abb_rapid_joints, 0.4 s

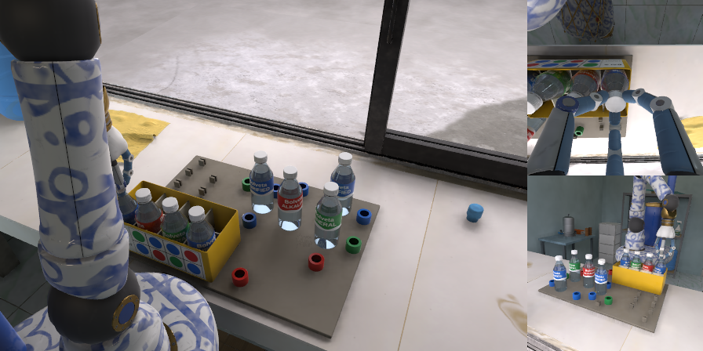R joints -16 12 46 122 -12 49 -7, 257 308 184, 3 2 -100, 23 97 3, 24, tips 0 -19 146, 17 10 146, -18 10 146. Torso joints 589. Base. Camera -18 -388 748, 56 54 -63, 67 -74 -3
MoveAbsJ [-15.9,12.0,46.1,121.6,-12.3,48.7,-7.5], vmax, fine, tool0;
g_MoveTo 24.0;
Set_thumb [0.0,-19.1,146.2];
Set_index [17.3,10.2,146.1];
Set_middle [-18.4,9.9,146.3];
Set_torso [589.3];
Set_base [0.0,0.0,0.0];

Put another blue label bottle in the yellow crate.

MoveAbsJ [-15.5,11.3,46.3,121.2,-11.5,49.7,-8.2], vmax, fine, tool0;
g_MoveTo 27.1;
Set_thumb [0.0,-21.2,146.4];
Set_index [18.0,11.2,146.1];
Set_middle [-19.6,10.1,146.4];
Set_base [0.1,0.1,0.0];
